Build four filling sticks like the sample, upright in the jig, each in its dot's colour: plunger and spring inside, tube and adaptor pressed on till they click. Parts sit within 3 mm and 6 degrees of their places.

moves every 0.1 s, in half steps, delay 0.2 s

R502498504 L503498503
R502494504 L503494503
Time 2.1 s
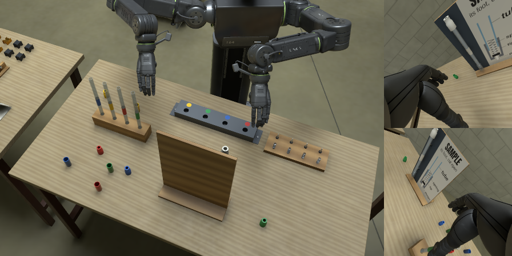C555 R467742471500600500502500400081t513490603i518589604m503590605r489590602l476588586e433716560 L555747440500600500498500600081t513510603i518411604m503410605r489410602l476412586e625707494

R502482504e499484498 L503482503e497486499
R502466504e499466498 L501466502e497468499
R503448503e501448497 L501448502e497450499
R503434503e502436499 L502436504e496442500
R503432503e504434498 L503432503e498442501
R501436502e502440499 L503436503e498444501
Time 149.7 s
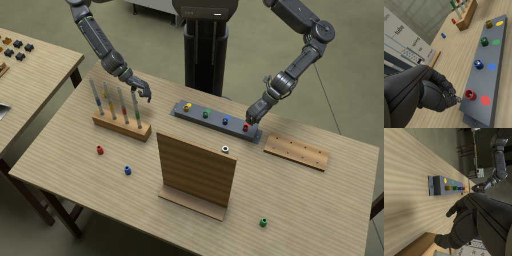C555 R451795494506584446599500512026t513513604i512566605m506537562r492534556l482533550e390719566 L562794467501600499589500546003t513469605i520453605m506453605r491465550l482466545e629744534

L498506504500504500500
hold
hold
hold
L501500502
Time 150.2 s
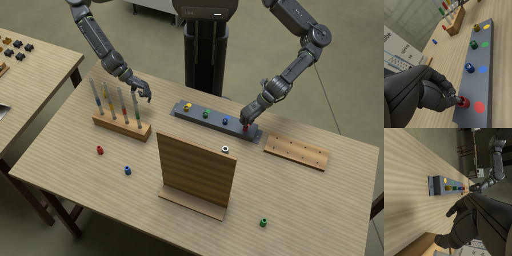C555 R451795494506584446599500512026t513513604i512566605m506537562r492534556l482533550e390719566 L559798469500600500593500538003t513469605i520453605m506453605r491465550l482466545e627747533

L502502503
L502506503t502493498m499504498r500500499
L502512503
L501518502
L501520502
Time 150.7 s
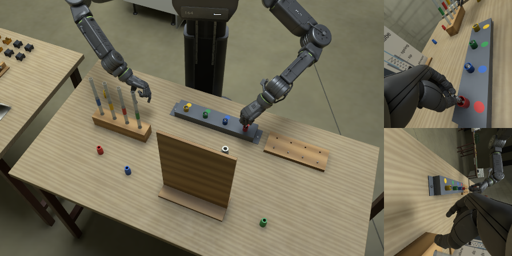C555 R451795494506584446599500512026t513513604i512566605m506537562r492534556l482533550e390719566 L559798469500600500593500537003t513469605i520453605m506453605r491465550l482466545e627747533

L501520502
L501520502
L501520502
L501518502
L501512502
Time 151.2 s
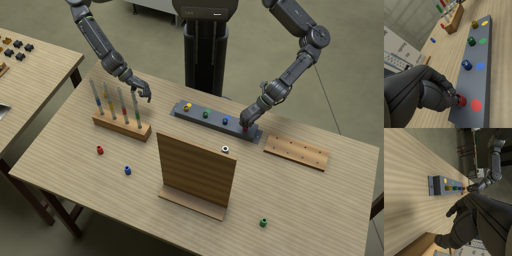C555 R451795494506584446599500512026t513513604i512566605m506537562r492534556l482533550e390719566 L559802469500600500593500537003t514469605i520453605m505453604r491465550l482466545e626748534

hold
Lt500493498i500504499m500503500
hold
hold
hold
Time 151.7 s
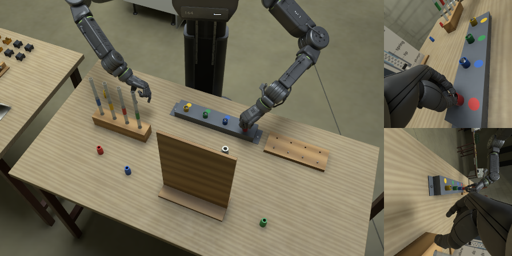C555 R451795494506584446599500512026t513513604i512566605m506537562r492534556l482533550e390719566 L559805469500600500593500537003t514469605i520453605m505453605r491465550l482466545e626749534

hold
R498482501492508502500t500501500i500499500 Lt500496499i499502499m500502499
R496460498483516503500 L501498502t500499500i500499500m500500499
R493428495476524502500 Lt500501500m500499500
R489408493474526503500 L502494503t500502500i500498500m500498500
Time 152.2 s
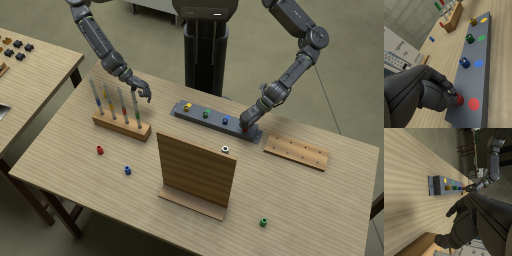C555 R451795494506584446599500512026t513513604i512566605m506537562r492534556l482533550e390719566 L559805469500600500593500537003t513468605i521453605m505453606r491465550l482466545e626749534

R484398488473528502500 L502480503498502501500t500502500i500498500m500498500
R478406483474528503500 L504462502495504499500t500503500i500497500m500497500
R471446478474528503500 L512440500486512499500t500508500i500492500m500492500r500500502l500500501
R466492473474528503500 L524424498477520497500t500510500i500490500m500490500r500501503l500501502
R471534478478524501500 L539424496473524497500i499492500r500502503l500502503
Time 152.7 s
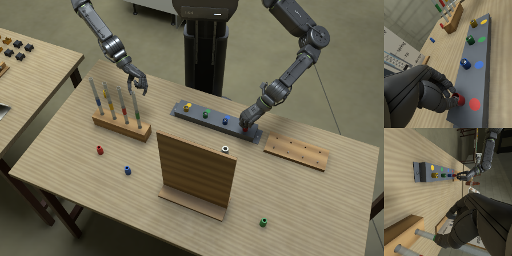C555 R447777491493573432600504493025t513514605i512565605m506537562r492534556l482533550e388714577 L559802469500600499593500537009t513471605i521450605m505450606r491465550l482466545e627748534

R479556484480518502500 L550434494476522498500r500501503
R487566489485516502500 L556446493478520499500l500500501
R490576490483516503500 L564448491478520499500l501500501
R487592486480520502500e512572477 L580440486475524496500r500500501
R488596484478522501500 L595432484469526495500r500500501l500500501
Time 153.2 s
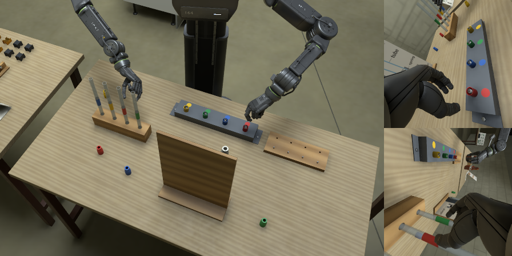C555 R441782486479562424597503476025t513514605i512565605m506537562r492534556l482533550e389717576 L566789468501599483597503523028t513481605i520441605m505441606r492467554l482468548e633740538

R485582479479522500500 L606424483467530496500
R485556479482518501500 L608424483465530495500r500499501
R491530484 L602428485463532496500l500499501
L590438484466530497500
L572450488470526497500
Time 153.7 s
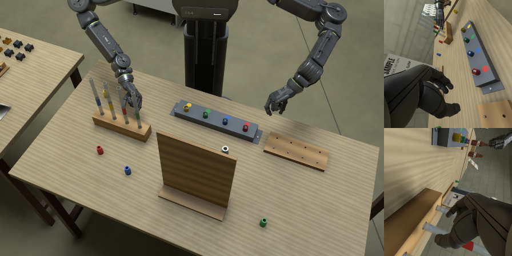C555 R438797482469553421593501464025t513514605i512565605m506537562r492534556l482533550e391731572 L583777464499594465600504506028t513481605i520440605m505440606r492467555l482468549e640729545

L553462492479518496500
L530478496487510498500
hold
hold
hold
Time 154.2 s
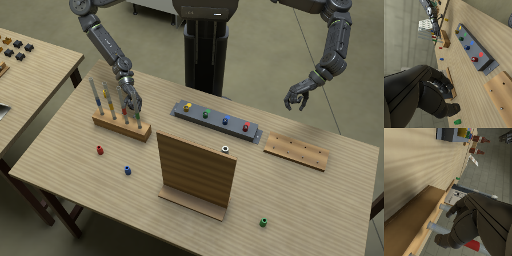C555 R438800481466550420592500461025t513514605i512565605m506537562r492534556l482533550e392733571 L599765460493584447599500487028t513481605i520440605m505440606r492466556l482467550e643722550

L499498503
hold
hold
R498500501
R497500502
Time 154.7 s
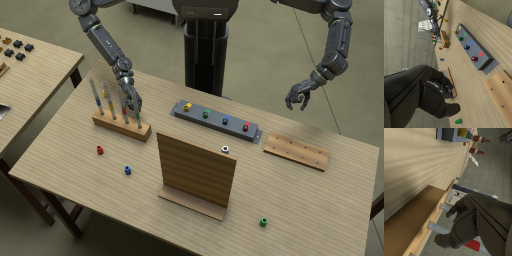C555 R438800481466550420592500461025t513514605i512565605m506537562r492534556l482533550e392733571 L600765460492584446599500486028t513481605i520440605m505440606r492466556l482467550e643722550

hold
hold
hold
R495500491t500502500i500498500
R491500480t500505500i500495500
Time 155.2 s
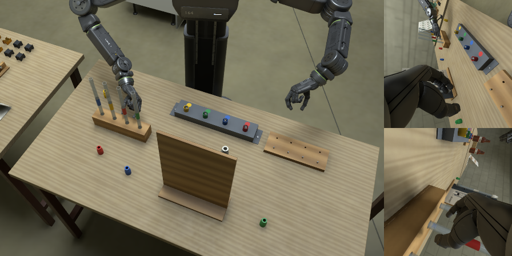C555 R437800481466550420592500461025t513514605i512565605m506537562r492534556l482533550e392733571 L600764460492584446599500486028t513481605i520440605m505440606r492466556l482467550e643722550

R487500473i500495500
R488498475t500505500i500495500
R490498483t500504500i500495500
Rt500504500i500494500
R499500498t499504500i500494500
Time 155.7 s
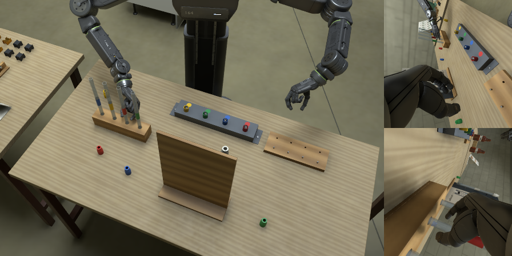C555 R435800477466550420592500461017t513518605i513560605m506537562r492534556l482533550e393734570 L600765460492584446599500486028t513481605i520440605m505440606r492466556l482467550e643722550

Rt500505500i501494500
Ri501494500
Rt500504500i501494500
Rt500505500i500494500
R499496503t500503499i500497499
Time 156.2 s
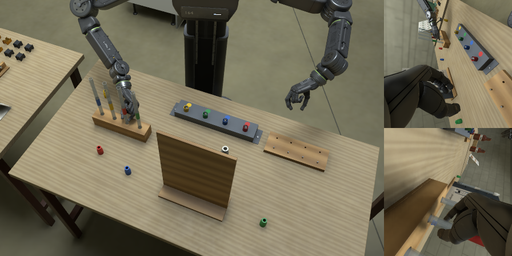C555 R435800476466550420592500461007t513525605i513551606m506537562r492534556l482533550e393734569 L600764460492584446599500486028t513481605i520440605m505440606r492466556l482467550e643722550

R499480503t501506498i501494497m500500498r500500498l500500498
R499458503m500500497
R499436503t500508498i501492498r500500497l501500498
R502424503m500500497l501500498
R506420503499496498500m500500497r500500498
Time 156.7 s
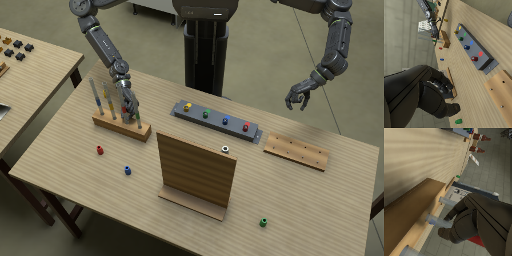C555 R435797476466550420592500461004t513526604i513549605m506537561r492534554l482533549e392733570 L600764460492584446599500486028t513481605i520440605m505440606r492466556l482467550e643722550

R517424506500492496500i501492498r500500498l500500498
R539436512499490494500m500500498r500500498
R564450518498488492500t501508498l500501499
R587466523498486492500
R604478527498486492500
